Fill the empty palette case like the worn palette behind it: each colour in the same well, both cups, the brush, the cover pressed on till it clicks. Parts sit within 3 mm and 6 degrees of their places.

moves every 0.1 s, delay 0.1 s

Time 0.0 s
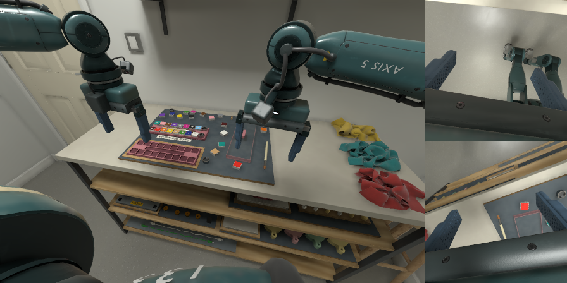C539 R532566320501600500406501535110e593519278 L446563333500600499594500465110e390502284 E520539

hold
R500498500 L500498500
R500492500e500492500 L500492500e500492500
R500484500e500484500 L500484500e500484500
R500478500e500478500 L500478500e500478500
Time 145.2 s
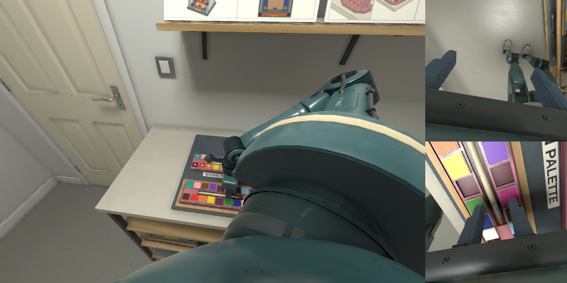C541 R520636333501600500526500597036e582539337 L384562208501600500562500579110e414501140 E448541

R553500501500517500500
R553500501500517500500
R552500501500517500500
R548500501500517500500
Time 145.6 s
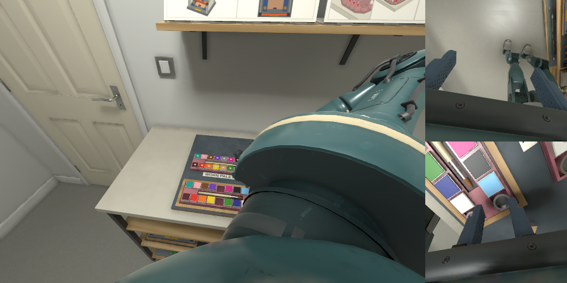C541 R543636333500600500549500587036e593527323 L384562209501600500562500579110e414501140 E448541

R541500501500516500500
R531501501500514500500
R521500501500510500500
R511500500500505500500
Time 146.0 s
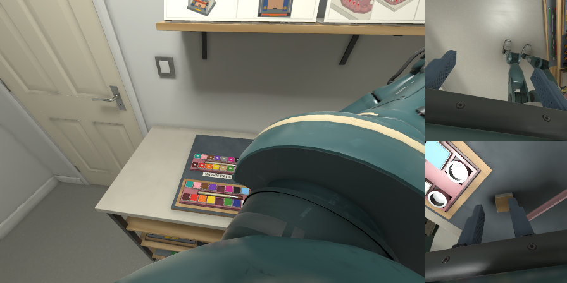C541 R560636333500600500567500574036e597519315 L384562209501600500562500579110e414501140 E448541

hold
hold
R499508502e501508504
R499515503
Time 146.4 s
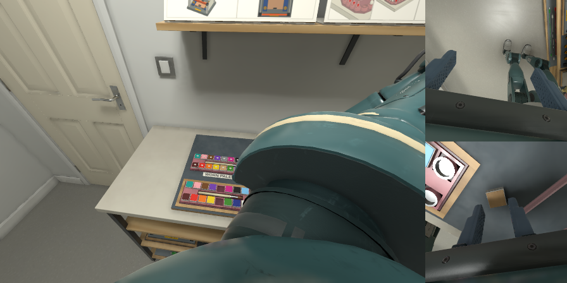C541 R563636333500600500571500571036e597518313 L384562209501600500562500579110e414501140 E448541

R499515503
R500511501
R500506500
hold
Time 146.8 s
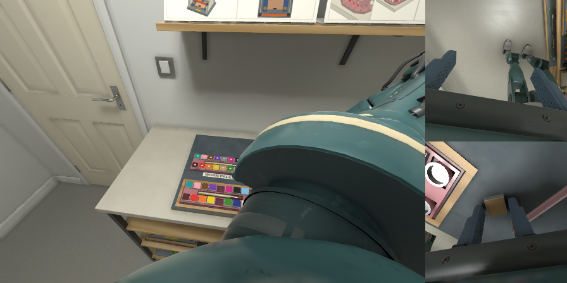C541 R562642334500600500570500571036e597523317 L384562208501600500562500579110e414501140 E448541

hold
R500500500500500500464
hold
hold
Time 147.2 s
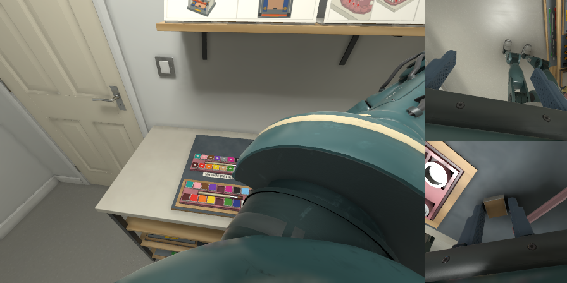C541 R562642334500600500570500571031e597523317 L384562209501600500562500579110e414501140 E448541

hold
R500499500
R499491500
R496483500500499500500
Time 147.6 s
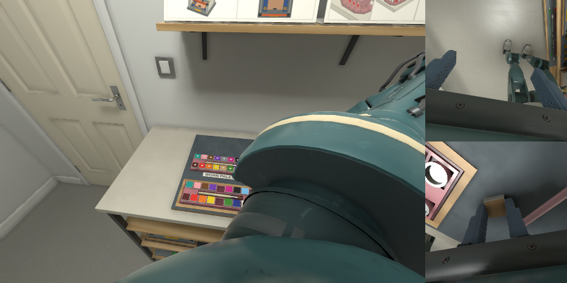C541 R562642334500600500570500571027e597523317 L384562208501600500562500579110e414501140 E448541

R488482498499496499500
R476485496498492499500
R462491494497487498500
R451497492497484498500
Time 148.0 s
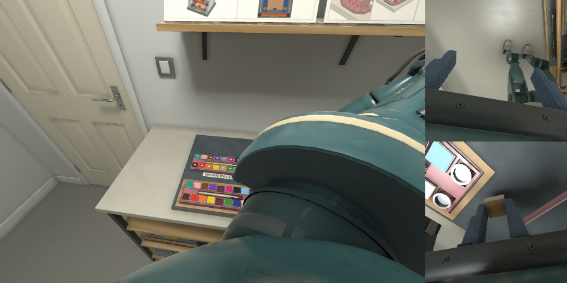C541 R555635333501600498565500576027e597520316 L384562209501600500562500579110e414501140 E448541

R446500491497483499500
R445500491497483499500
R445500491496483499500
R446500491496483499500
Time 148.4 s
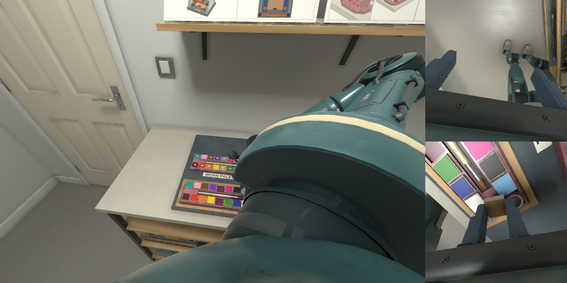C541 R533635330504600495544503590027e590531328 L384562209501600500562500579110e414501140 E448541

R449500492496483499500
R455500493496484500500
R466502495497486500500
R476504496498489500500
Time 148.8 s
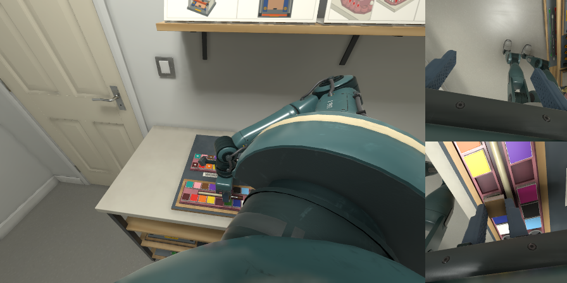C541 R513635327507599490521508597027e576545341 L384562209501600500562500579110e414501140 E448541

R487503498499494500500
R496501499
hold
hold
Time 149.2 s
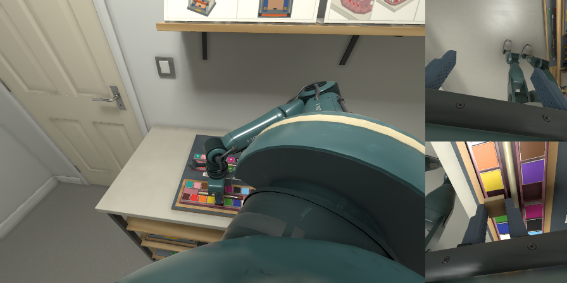C541 R508636326508599489514509599027e570549344 L384562209501600500562500579110e414501140 E448541

hold
R500506500
R500511500500499499500
R500511500
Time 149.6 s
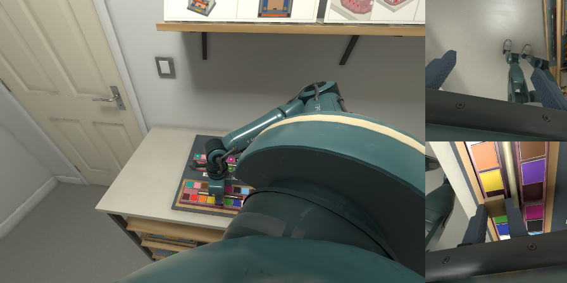C541 R508637326509599489514509599027e570550344 L384562209501600500562500579110e414501140 E448541

R499507500
R499504501502501501500
R499502502503501502500
R500502501507500505500
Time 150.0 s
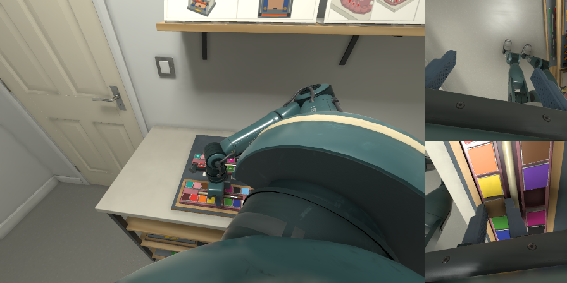C541 R508640326508599491514508599027e568551345 L384562209501600500562500579110e414501140 E448541

R501503500509500507500
R501502499507500505500
R501501500
hold
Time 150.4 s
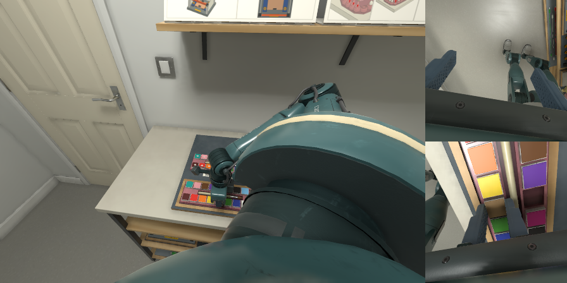C541 R508641326501600501513499599027e570550344 L384562209501600500562500579110e414501140 E448541

hold
R500500500500500500510
R500500500500500500508
hold
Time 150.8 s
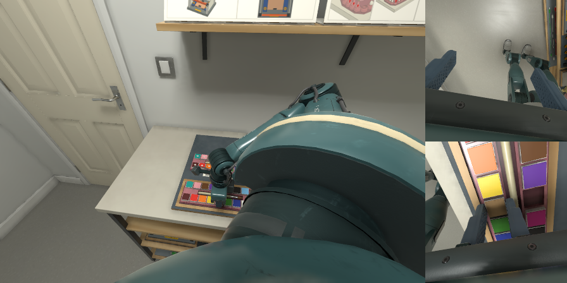C541 R508641326501600501513499599034e571550344 L384562209501600500562500579110e414501140 E448541

hold
R500496500
R501489501
R505487507
R511490517
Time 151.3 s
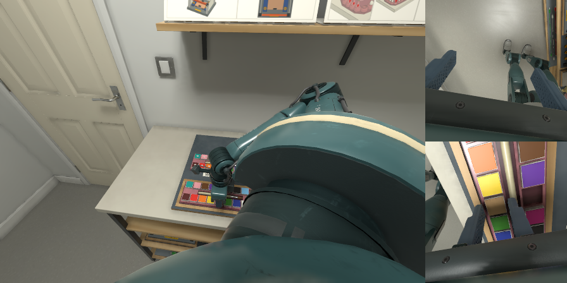C541 R508639326501600500513499599035e572549343 L384562208501600500562500579110e414501140 E448541

R518495528500499500500
R525498539
R529500544500499501500
R531500546500499501500
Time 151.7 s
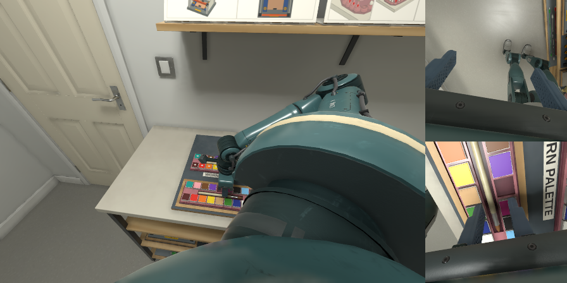C541 R516636337501600500512499599035e579543339 L384562209501600500562500579110e414501140 E448541

R531500546e514489489
R530500547500499500500e511495491
R530500547
R530500546500499500500
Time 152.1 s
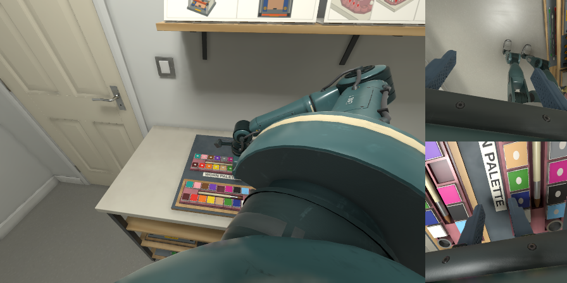C541 R528636356501600500511500599035e585537335 L384562209501600500562499579110e414501140 E448541

R531500546501499500500
R530500546501498500500
R530500546
R530500545
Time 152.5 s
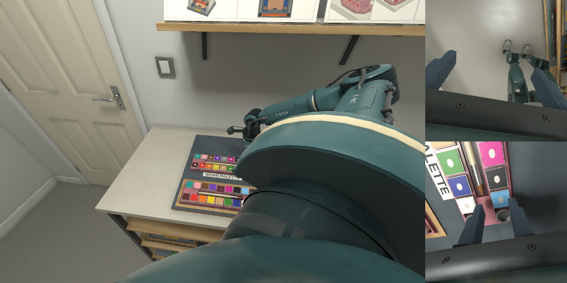C541 R542636375500600500510500600035e585537334 L384562209501600500562499579110e414501140 E448541

R531500546500499500500
R530500546
R529500544501499500500
R527500540
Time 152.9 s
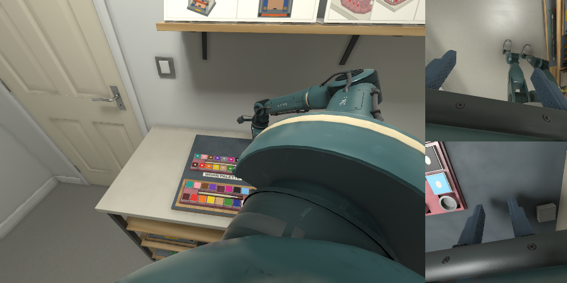C541 R554636395500600499508501600035e580541338 L384562209501600500562500579110e414501140 E448541

R523500533501499500500
R517500525
R511500517501499499500
hold
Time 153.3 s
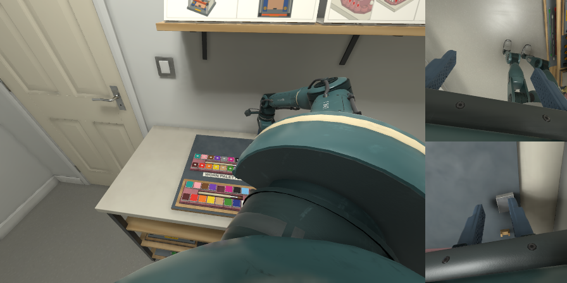C541 R564636409499600500507500600035e573547343 L384562209501600500562500579110e414501140 E448541

hold
R500500500500500500500
hold
hold
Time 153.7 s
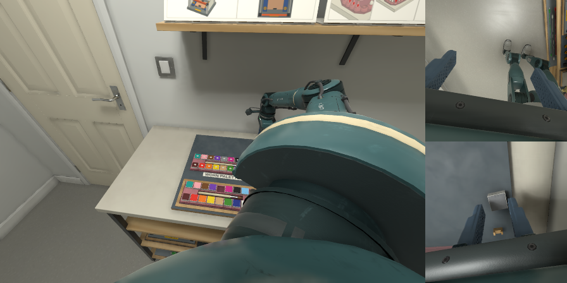C541 R565636411500600500507500600035e571548344 L384562209501600500562500579110e414501140 E448541

R502508501
R504515502
R503516502
R501512501
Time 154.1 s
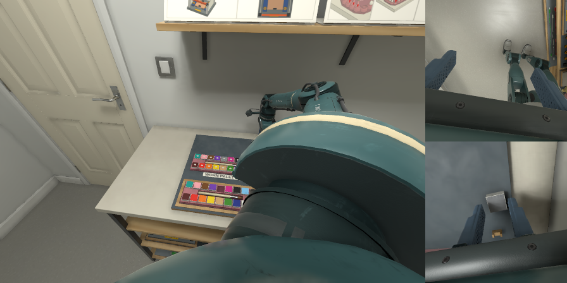C541 R566639411500600500507500600035e569550345 L384562209501600500562500579110e414501140 E448541

R500507500
hold
R500500500
R500500500500500500465
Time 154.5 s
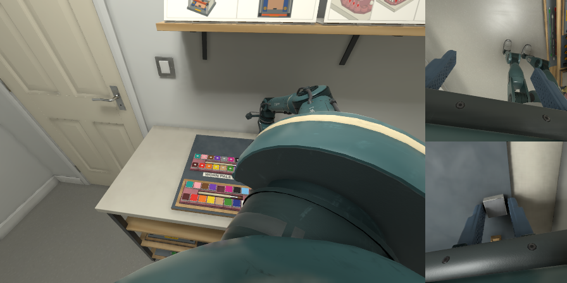C541 R566642411500600500507500600035e567552345 L384562209501600500562500579110e414501140 E448541

hold
hold
hold
R499498500
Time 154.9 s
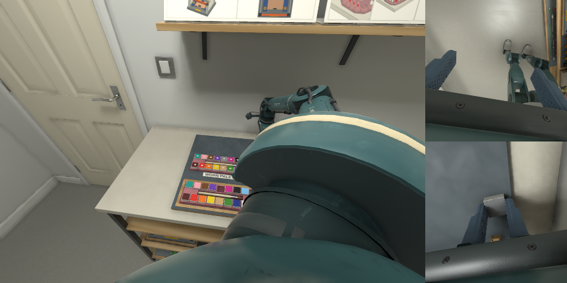C541 R566642411500600500507500600027e568552345 L384562209501600500562500579110e414501140 E448541

R499491499
R498483497
R493481490500501500500
R485484481499501499500
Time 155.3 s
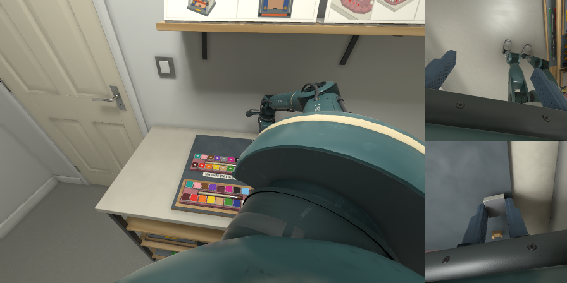C541 R565638410500600500507500600027e570550344 L384562209501600500562500579110e414501140 E448541

R476490469498501499500
R469496460498501499500
R466499456497501499500
R466500455497501499500
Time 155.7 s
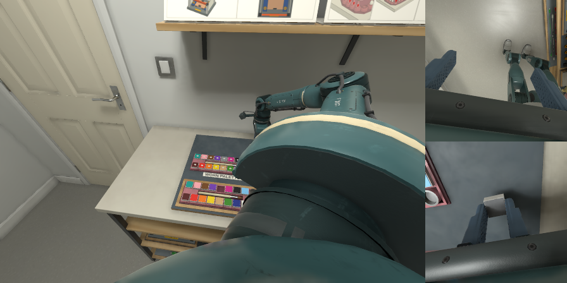C541 R555634397502600499508501600027e579542339 L384562209501600500562500579110e414501140 E448541

R466501455497501499500
R465501455498501499500
R466500455497501499500
R466500455497501499500
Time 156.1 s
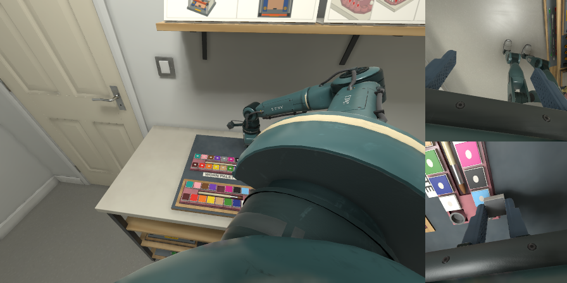C541 R540635378504600496510504599027e582539337 L384562209501600500562500579110e414501140 E448541

R466500455497501498500
R465500455498501498500
R466500455498501499500
R467500456498501499500
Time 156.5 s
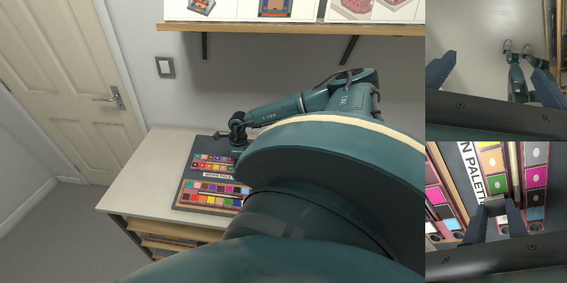C541 R526635359506600493511506599027e581540338 L384562209501600500562500579110e414501140 E448541

R469500459497501499500
R472501464498501498500
R478503472498501499500
R485504480498501499500e487507509
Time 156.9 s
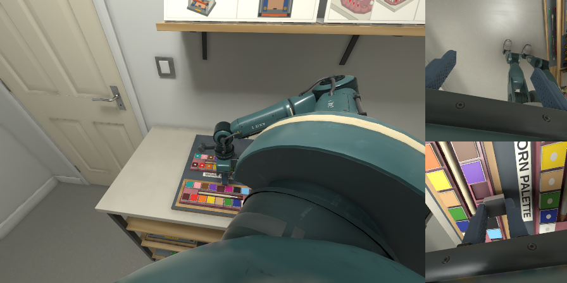C541 R513635343508599490513508599027e576545341 L384562209501600500562500579110e414501140 E448541

R493503490
R497501498
hold
hold
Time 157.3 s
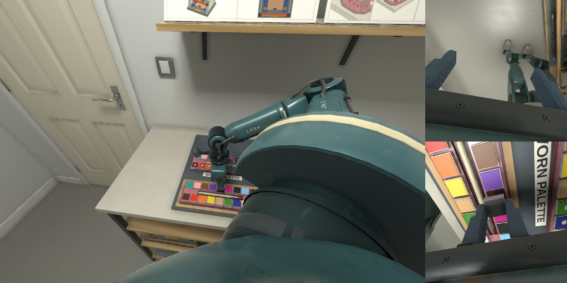C541 R510636340508599489514510599027e572547344 L384562209501600500562500579110e414501140 E448541

R500505499501500500500
R501510499501500499500
R501511499
R500507500
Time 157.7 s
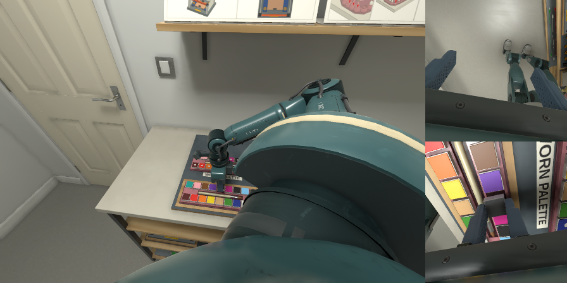C541 R511639339509599490514509599027e571548344 L384562209501600500562500579110e414501140 E448541

R498503501502500501500
R498502502503500502500
R500503501506500505500
R501504500509500507500
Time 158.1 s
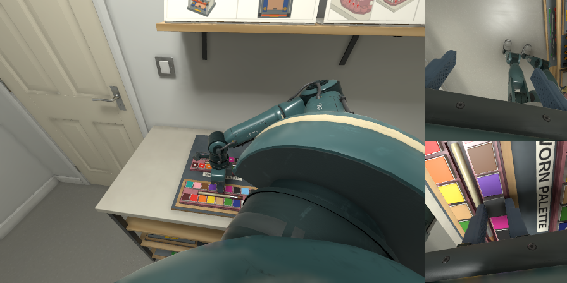C541 R510640340507599493514506599027e570548344 L384562209501600500562500579110e414501140 E448541

R501502499507500505500
hold
R500500500
hold
R500500500500500500510
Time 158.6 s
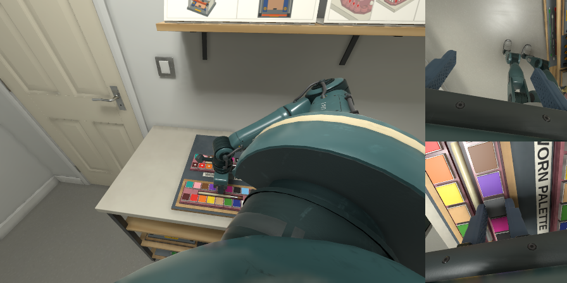C541 R510641339501600500513499599027e573547343 L384562209501600500562500579110e414501140 E448541

R500500500500500500508
hold
hold
R500499500
R501493500
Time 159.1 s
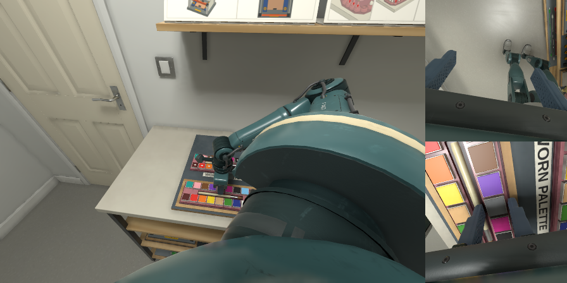C541 R510641339501600500513499599035e573547343 L384562209501600500562500579110e414501140 E448541

R503487501500501500487
R513487504500505500500
R525492507500509501500
R538497511500515501500
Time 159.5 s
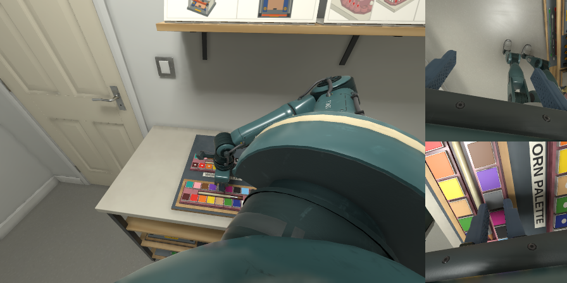C541 R513637340501600500516499599022e576544341 L384562209501600500562500579110e414501140 E448541

R547499513500521500500
R550499514500526500500
R551498514500530500500e524478473
R551497515500532500500e521480473
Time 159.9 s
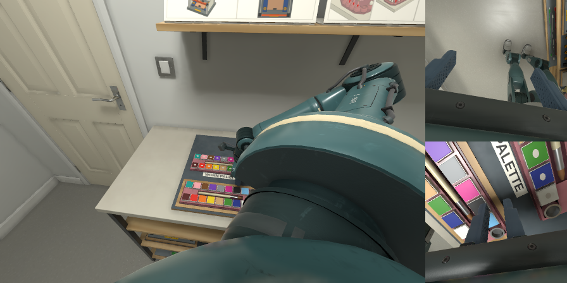C541 R531636345501600500543499590022e587534332 L384562209501600500562500579110e414501140 E448541

R551496515500532500500e518482474
R552496514500531500500e514483476
R551497514500531500500e512486478
R551497514500532500500e510491481
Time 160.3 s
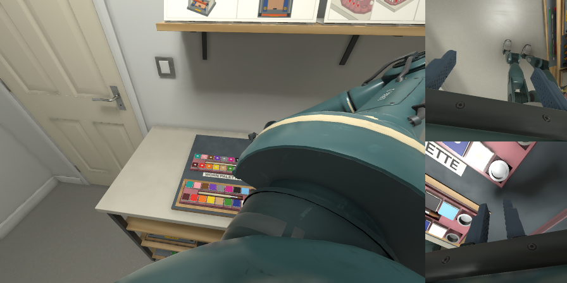C541 R552634351500600500579500561022e595526321 L384562209501600500562500579110e414501140 E448541

R551497515500532500500e509494483
R551497515500532500500
R550497514500531500500
R547496514500528500500
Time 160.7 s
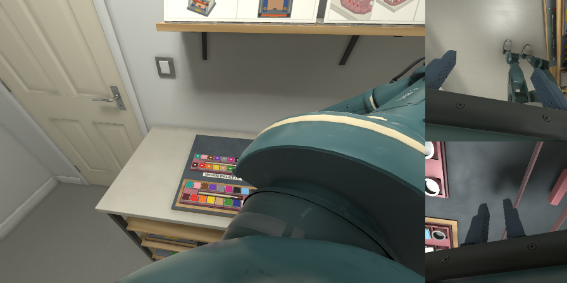C541 R574633357500600500598500519022e599523313 L384562209501600500562500579110e414501140 E448541

R542497512500523500500
R533498509500517500500
R523498507500513500500e503503495
R513499503500507499500e502503497
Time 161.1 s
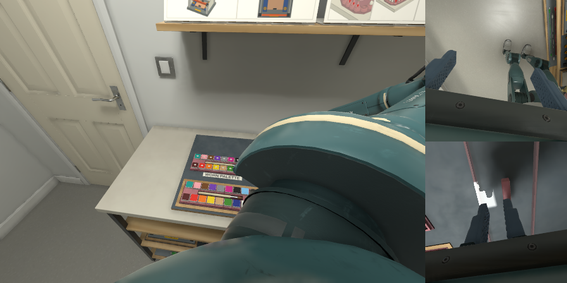C541 R591632361499600500599501484022e600523310 L384562209501600500562500579110e414501140 E448541

hold
R500500500
hold
hold
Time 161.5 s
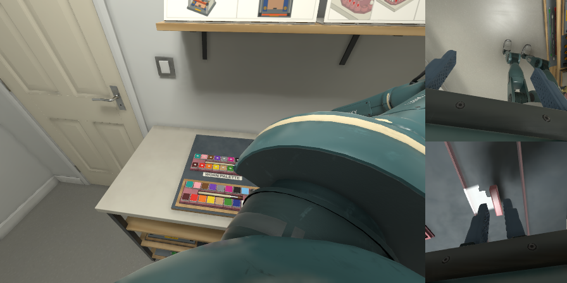C541 R594631362500600500598500478022e601524310 L384562209501600500562500579110e414501140 E448541

hold
R500506499
R500513498
R501518498
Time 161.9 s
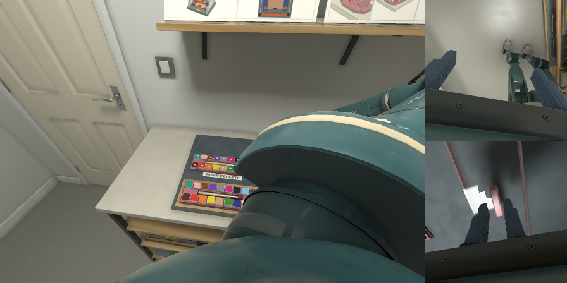C541 R594633362500600500598500478022e601524310 L384562209501600500562500579110e414501140 E448541

R501518499501500500478
R500511500
R500504500
hold
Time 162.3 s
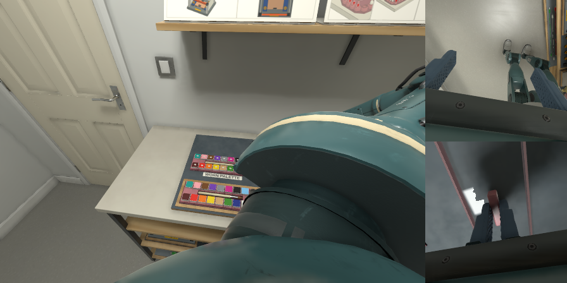C541 R594639361500600500598500478012e600527313 L384562209501600500562500579110e414501140 E448541

R500499500
R499489500
R497479499500499500500
R487479495500495500500e503489489
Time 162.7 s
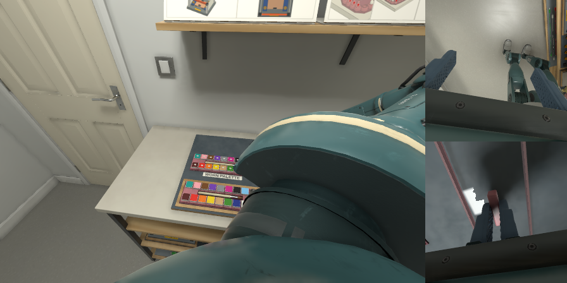C541 R594636361500600501598500479011e600526312 L384562208501600500562500579110e414501140 E448541

R475487491500490500500e501492494
R462495487499485500500e498494501
R453499483499480500500
R448500482500474501500
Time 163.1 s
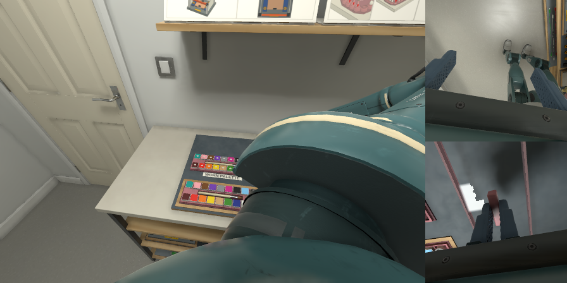C541 R582631357500600500600500495011e600522310 L384562209501600500562500579110e414501140 E448541

R447500482500470501500
R447500482500469500500
R448500481500468500500e493508515
R448499482500468501500e492512517
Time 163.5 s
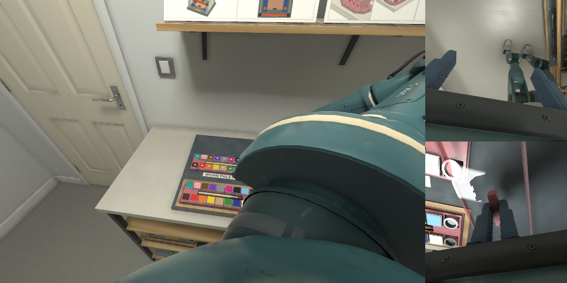C541 R560632350500600500593499538011e597521315 L384562208501600500562500579110e414501140 E448541

R448499482500468501500e489515521
R448500481500469500500e486518525
R448500481500469500500
R448499482500469500500
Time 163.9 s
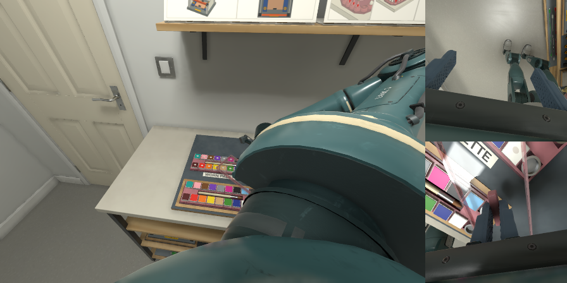C541 R538632342500600500566500575011e593527323 L384562209501600500562500579110e414501140 E448541

R449500482500469500500
R452500483500472500500
R457500485500477501500
R468503489499483501500
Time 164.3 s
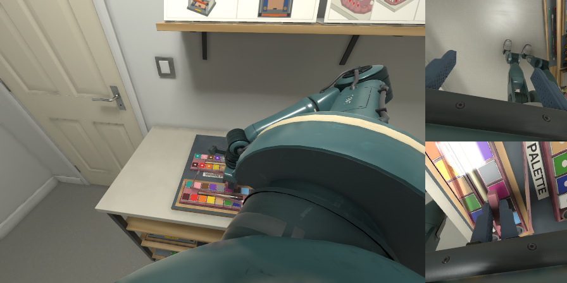C541 R517631335500600500528500596011e583538336 L384562208501600500562500579110e414501140 E448541

R478505492500487500500
R488504496500493500500
hold
hold
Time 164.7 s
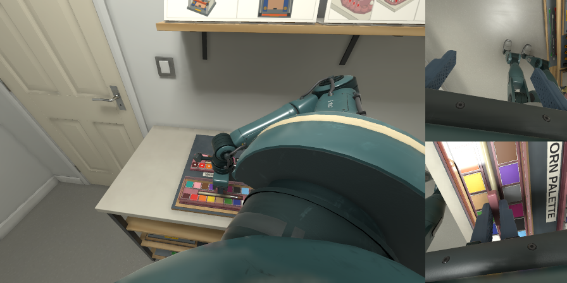C541 R509633333500600500513500599011e576545341 L384562208501600500562500579110e414501140 E448541

hold
R501506500
R501511500500500499500
R500511499
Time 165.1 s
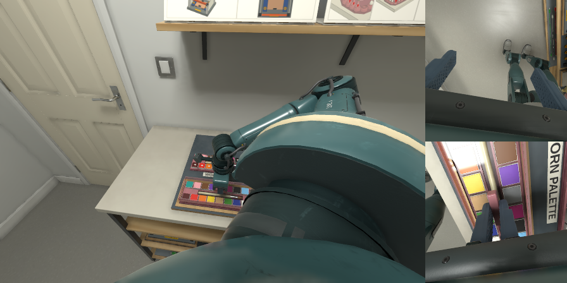C541 R510635333500600500513500599011e576545341 L384562209501600500562500579110e414501140 E448541

R500507500
R500505500500501500500
R501505500
R501506500
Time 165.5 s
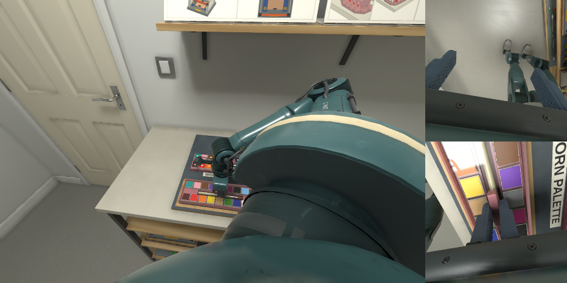C541 R509638333500600500514500599011e574547342 L384562209501600500562500579110e414501140 E448541

R501507500
R501510500
R501512500
hold
